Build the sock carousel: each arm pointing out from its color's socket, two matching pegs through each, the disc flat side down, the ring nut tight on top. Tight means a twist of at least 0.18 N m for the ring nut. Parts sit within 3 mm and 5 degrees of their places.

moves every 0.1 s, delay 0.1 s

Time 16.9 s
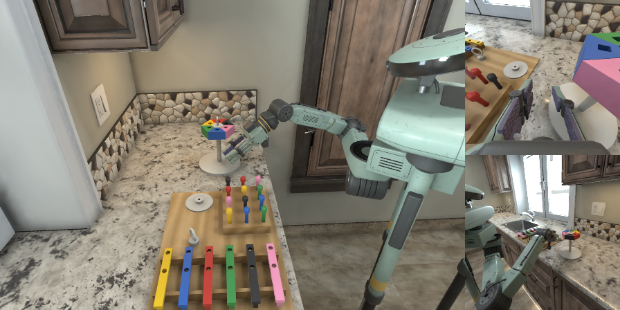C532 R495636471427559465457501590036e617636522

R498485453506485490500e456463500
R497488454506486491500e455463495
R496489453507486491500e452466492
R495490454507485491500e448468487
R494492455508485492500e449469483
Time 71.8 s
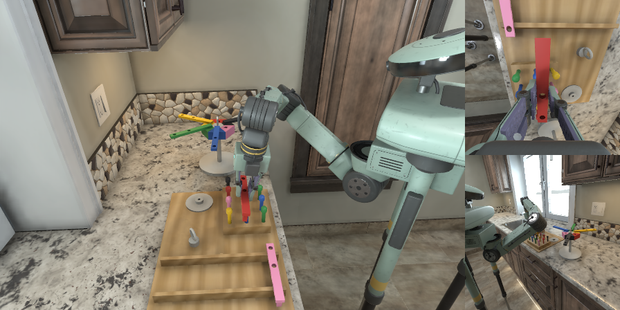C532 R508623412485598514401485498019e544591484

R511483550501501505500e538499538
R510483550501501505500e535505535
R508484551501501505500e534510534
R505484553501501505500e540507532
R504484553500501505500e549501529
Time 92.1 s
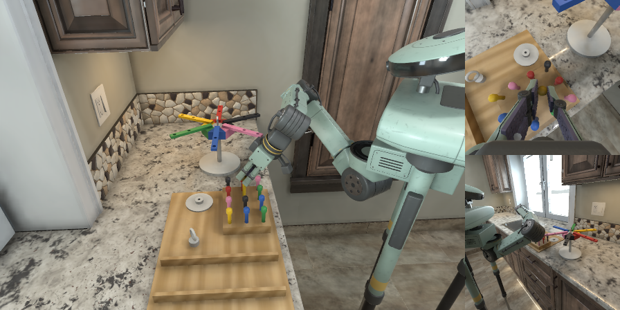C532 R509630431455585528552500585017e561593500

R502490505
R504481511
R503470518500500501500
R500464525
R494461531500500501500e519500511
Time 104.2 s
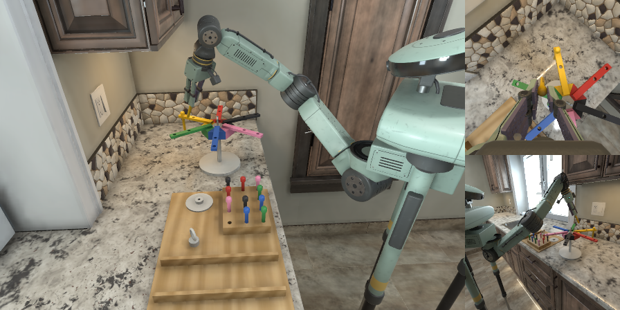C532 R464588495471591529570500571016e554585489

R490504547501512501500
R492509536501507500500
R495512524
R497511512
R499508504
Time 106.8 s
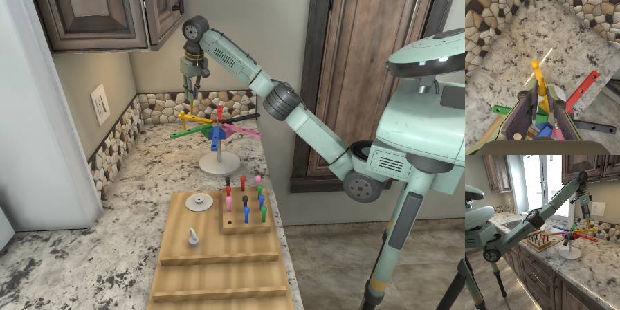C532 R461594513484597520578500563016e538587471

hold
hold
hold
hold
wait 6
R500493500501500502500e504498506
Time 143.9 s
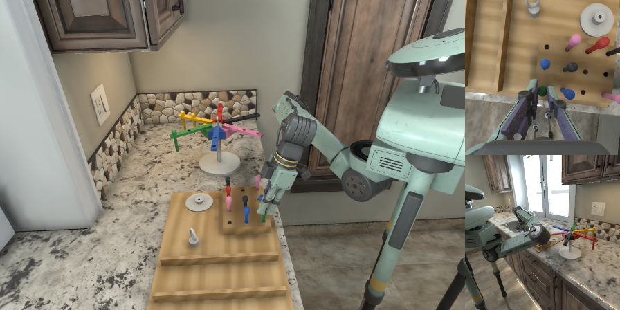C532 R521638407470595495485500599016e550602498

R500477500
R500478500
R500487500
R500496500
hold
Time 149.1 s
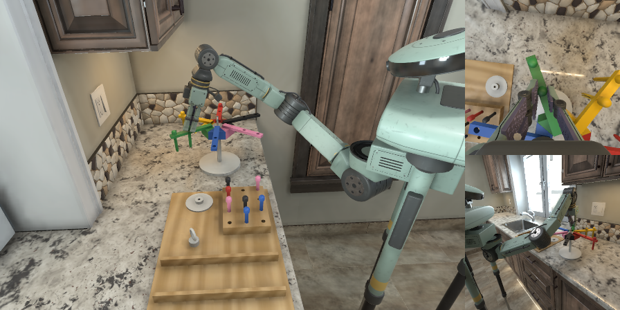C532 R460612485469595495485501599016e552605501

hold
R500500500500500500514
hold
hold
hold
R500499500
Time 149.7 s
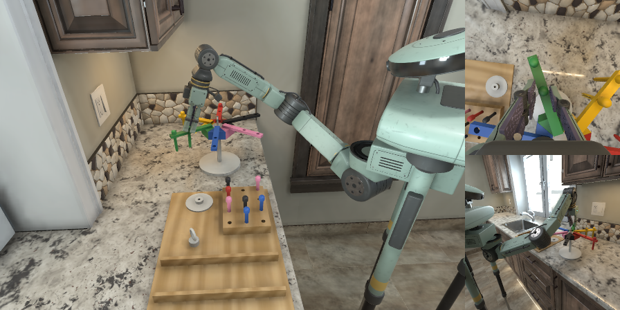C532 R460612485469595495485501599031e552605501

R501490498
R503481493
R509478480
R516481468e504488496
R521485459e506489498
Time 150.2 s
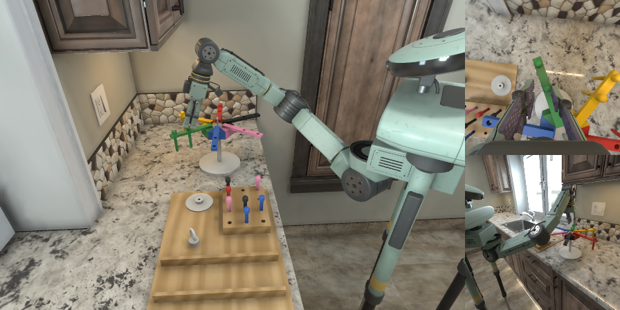C532 R463605479469595495485501599030e552600498

R525490455501500500500e505493499
R527497453e504497501
R528504454e502499502
R529511455e502503503
R529517458e501505504
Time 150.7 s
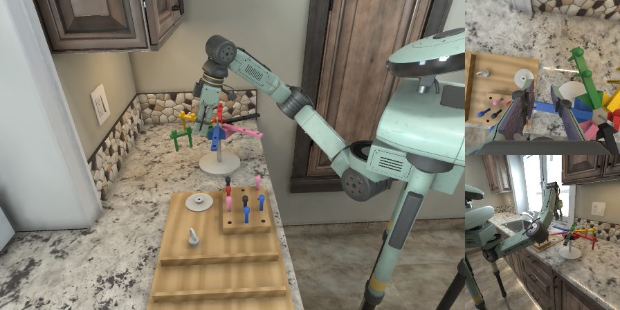C532 R476603454469595496485499599030e554599499

R529523463e501508506
R529529466e501511507
R528537471e501516509
R525542477e502517510
R520544485e503520512
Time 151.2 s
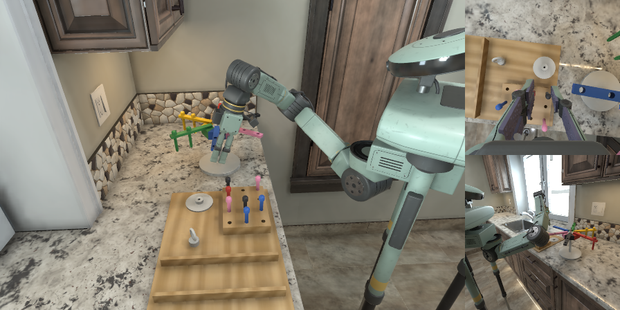C532 R490618435468595496485499599030e555605503

R516546491e503522512
R509538496
R503529498499500499500
R500518500
R500511500
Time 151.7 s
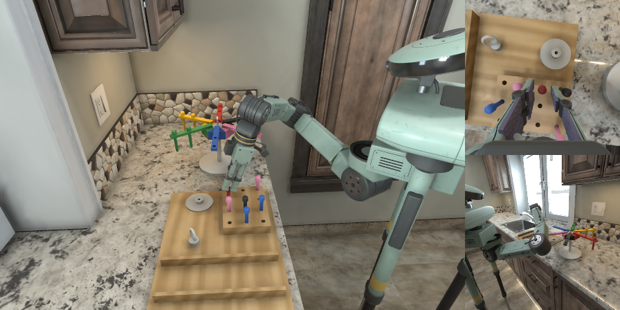C532 R495638431469595496485500599030e556614507

hold
R500501500
hold
hold
R500500500500500500482
hold
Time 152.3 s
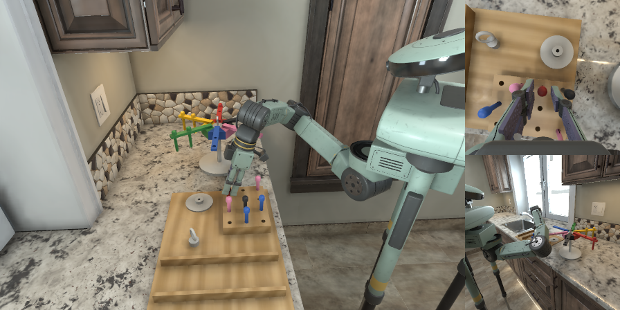C532 R495640431469595495485500599030e556615507

hold
hold
hold
hold
R500495500500500500495
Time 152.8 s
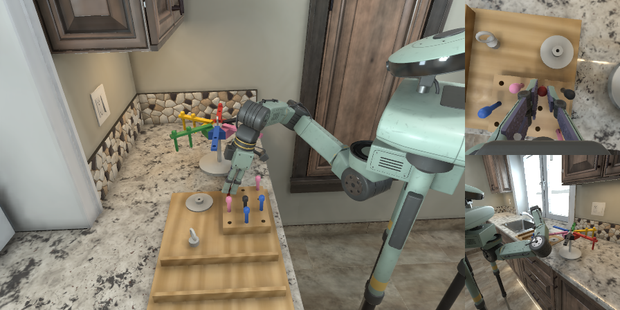C532 R495640431469595495485500599016e556615507

R500486500
R500479500
R500477500
R500481500
Re502493499
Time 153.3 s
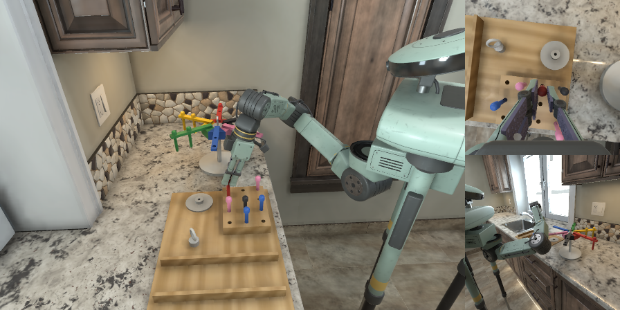C532 R496630432469595495485500599016e556610505

R500498500
R500500500
hold
R501495502
R502486507
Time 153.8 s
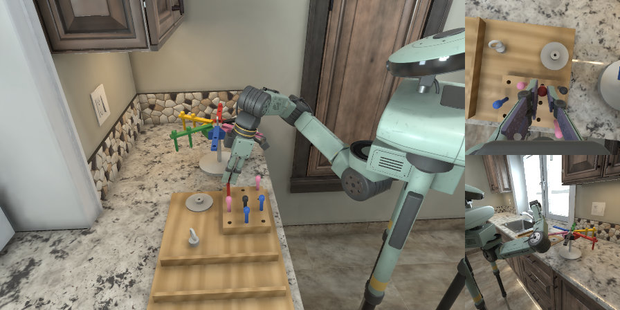C532 R496629432469595495485500599016e557609505

R504476514
R504468521
R503463528e521482505
R502462534e528476505
R501463539500500500500e524483505
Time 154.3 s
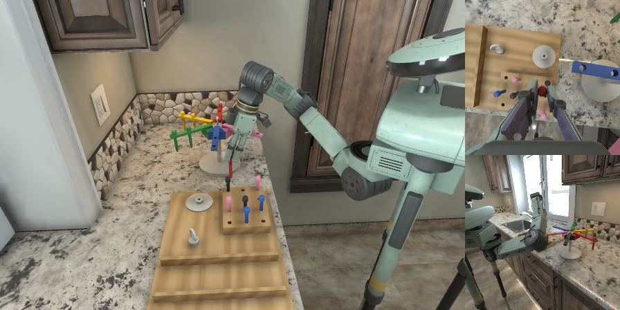C532 R498612444469595495485501599016e565601507

R498466542e517491504
R496471544e512495503
R495473545e517489502
R494475547e520483500
R493479548e514488500
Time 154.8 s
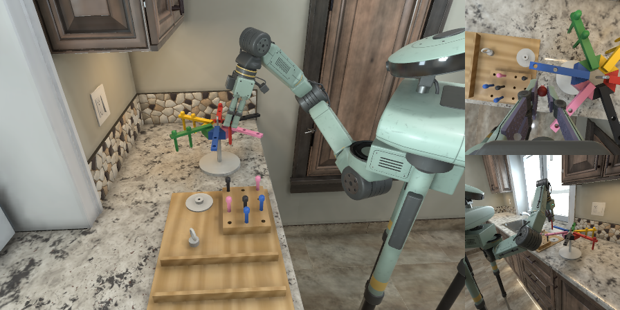C532 R497595469470595494485501599016e575595508

R491482550e507496500
R490485551e502498499
R489487551e499496497
R488490551e497494495
R487494551e496493494
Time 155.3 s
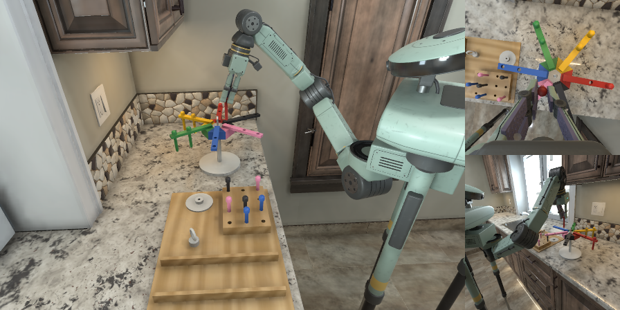C532 R493587496470595494485502599016e576593507

R486496552e493493492
R486500551e489494491
R486506549e486497491
R487511542e487500494
R489515531
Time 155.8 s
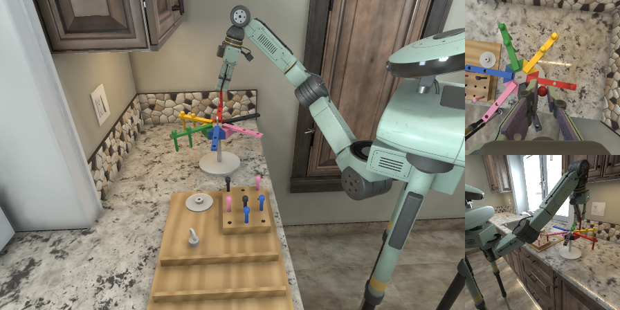C532 R488588523470595494485502599016e569590502

R493515518
R497512507
R499508502
R499504500
hold
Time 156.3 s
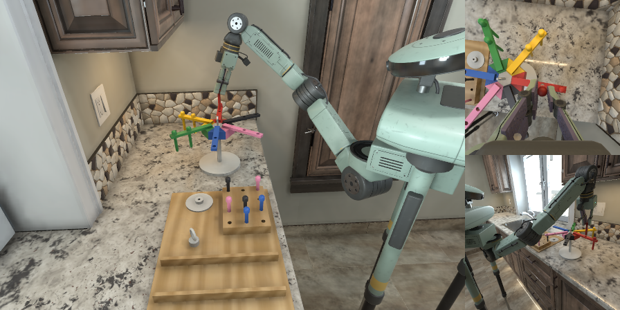C532 R486594528469595495485501599016e569593504

hold
hold
R499502499
R498505499
R499507500
R500509500
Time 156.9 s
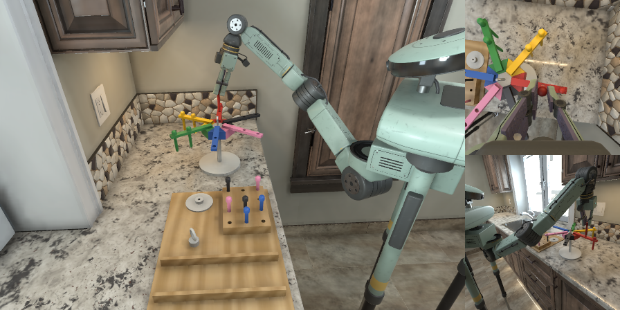C532 R486595528469595495485501599016e570595505

R500512500
R500516500499500500500
R500519500
R500521500
R500522500e510513510
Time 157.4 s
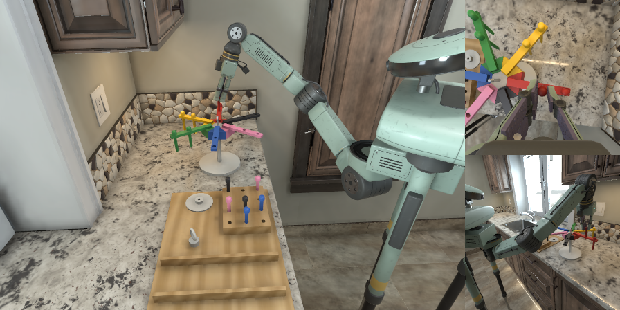C532 R486603528469595495485501599016e573601511

R500521500
R501516500
R500511500
hold
hold
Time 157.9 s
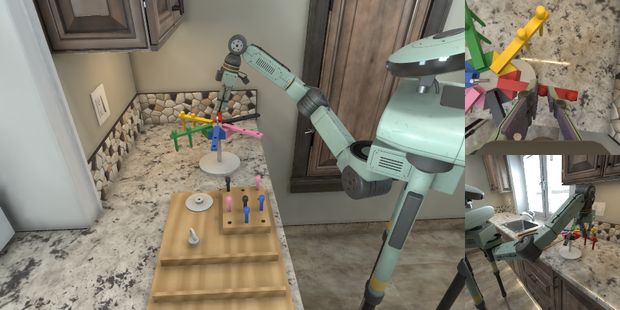C532 R486612528469595494485501599016e576606514

R500500500
hold
R500500500500500500514
hold
hold
hold
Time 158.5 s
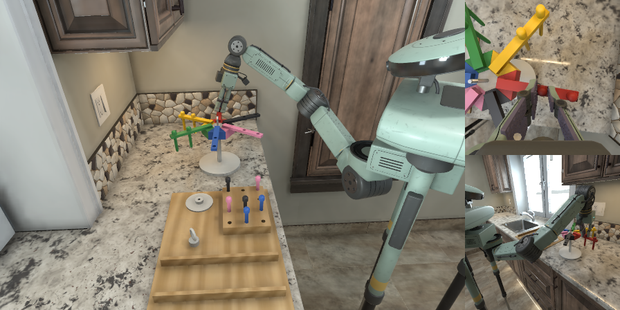C532 R486612528469595494485501599025e576606514

hold
hold
R500499500
R501490498
R502481493
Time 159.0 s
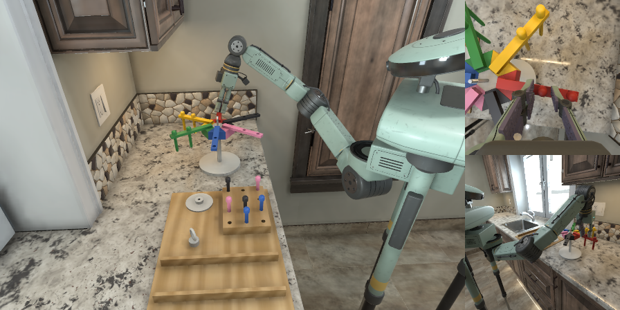C532 R486612528469595494485501599030e576605513

R508479479
R514483464e512492501
R518490454e517496504
R520496450e516500505
R520502449e513504506
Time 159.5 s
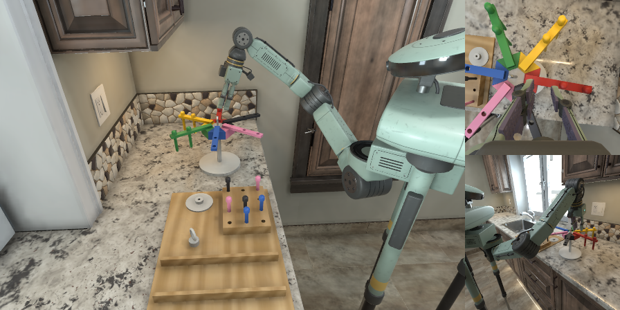C532 R491603511469595495486500599031e581602513

R520505447e511503505
R520507448e508501503
R520509448e506501502
R520511448e504500501
R519512449
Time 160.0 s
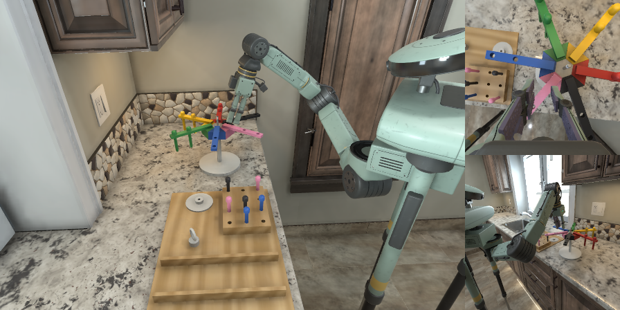C532 R501606482469595495486500599031e586603515

R519513449
R519515449
R519516449e496493495
R519517449500500499500e495490494
R519519449e491489492
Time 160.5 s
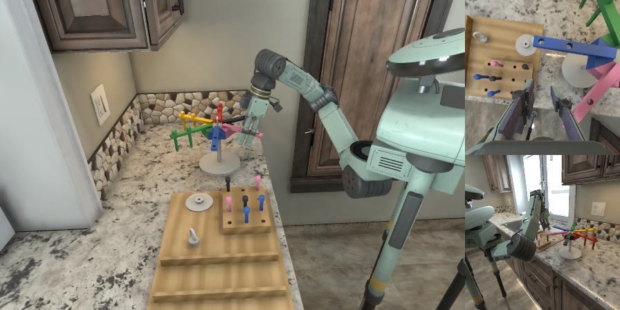C532 R510614455469595495486500599031e584599513

R518520451e489490492
R518522452e485491491
R517524453e472500490
R516528456e467505489
R514530462e464511489
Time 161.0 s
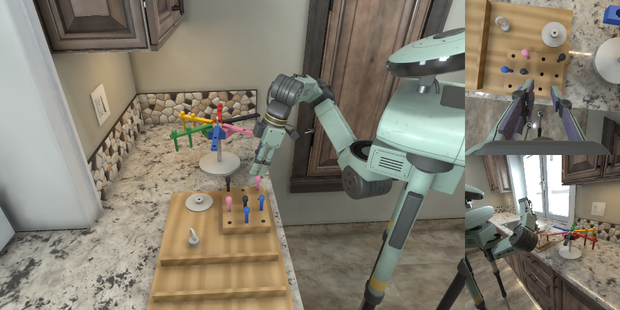C532 R518626428469595496486500599031e573596508

R509529476499499500500e473514495
R503526491
R500519499
R500512500
R500505500
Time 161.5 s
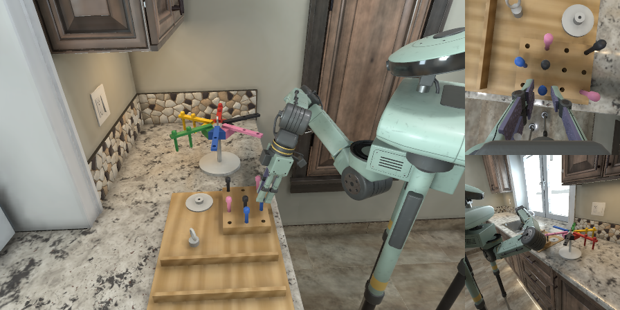C532 R521639420469595495485500599030e565601507

hold
hold
hold
R500500500500500500482
hold
hold
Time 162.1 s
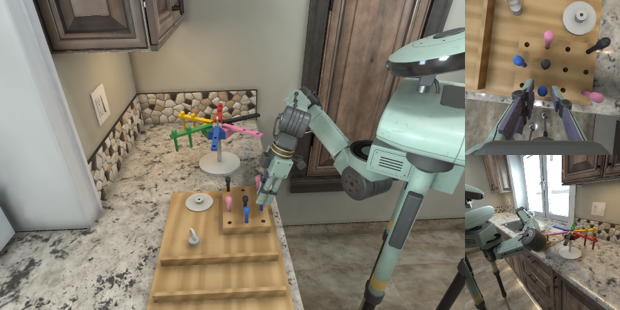C532 R521640420469595495485501599029e565602507

hold
hold
hold
hold
R500500500500500500495
R500495500
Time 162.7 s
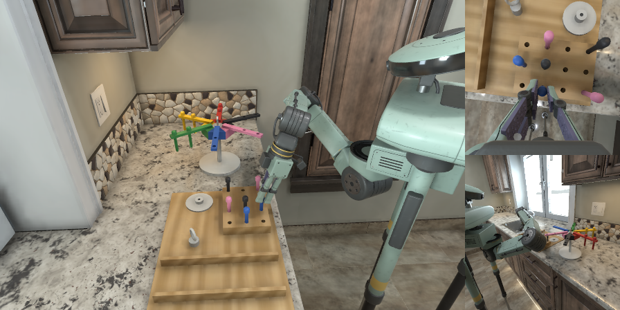C532 R521640420469595495485501599016e565602507

R500486500
R500479500
R500477500
R500481500
hold
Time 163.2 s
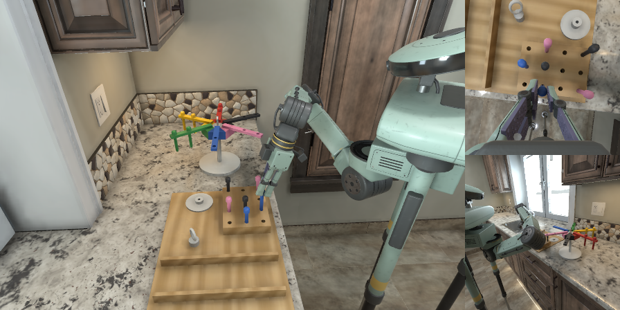C532 R521631420469595495485501599016e565598506

R500498500
hold
hold
R495495506
R489488513
R483481519
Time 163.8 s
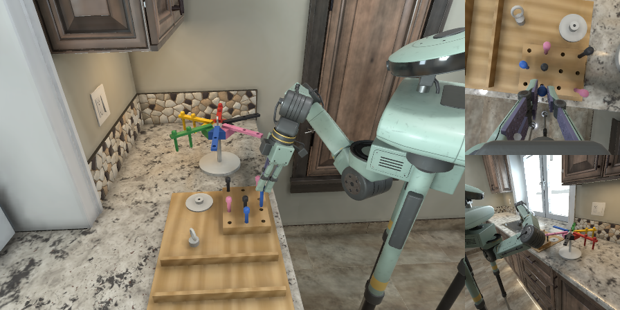C532 R520628422470595495485501599016e566599506

R479474524
R477469528e507497501
R476466529e506494499
R475465528e502493497
R474465529e500492496
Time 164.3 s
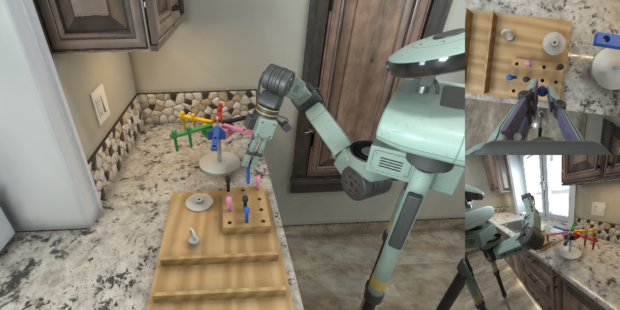C532 R509612436470595494485501599016e568598507

R475467530e499491495
R475468531e497491493
R473471532e496491492
R472475534e495492492
R472481536e495494493
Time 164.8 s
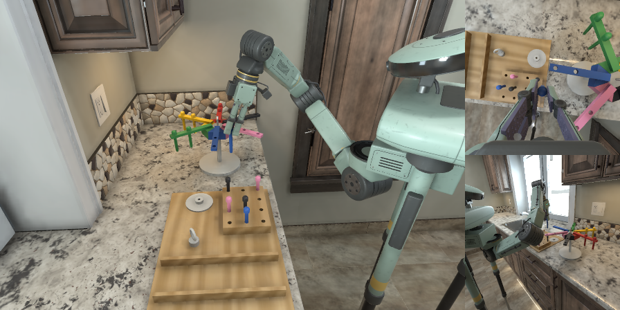C532 R495595454470595494485501599016e566594503

R473489534e495497495
R478497529
R485504521
R492506511
R497506504
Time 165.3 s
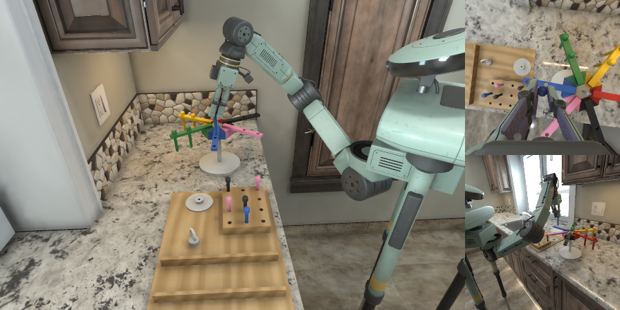C532 R485592469470595494485501599016e564594502

R499505501
hold
R500501500
hold
hold
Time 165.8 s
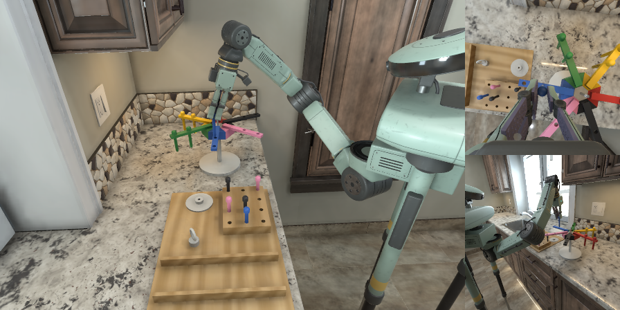C532 R484594470470595495485501599016e564595503

R500502500
R501505500
R501507501
R501509500
R500512500
R500515500
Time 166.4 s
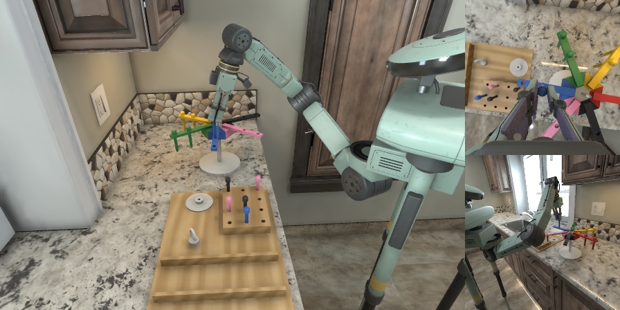C532 R485597470469595495485500599016e565598505

R500519500e504510508
R500521500e505511508
R500521500e503513508
R500521500e503512507
R500516500e506506506
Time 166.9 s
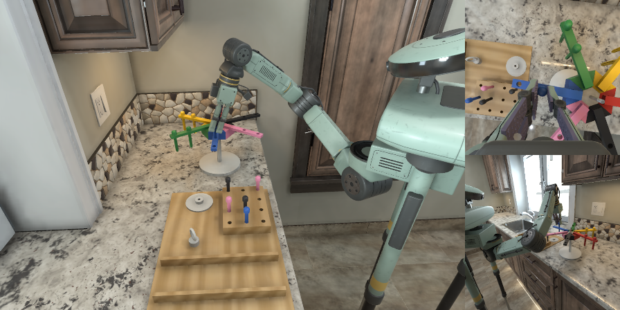C532 R485608470469595495485500599016e567604509

R500511500e506501504
R500505500e504499502
hold
hold
hold
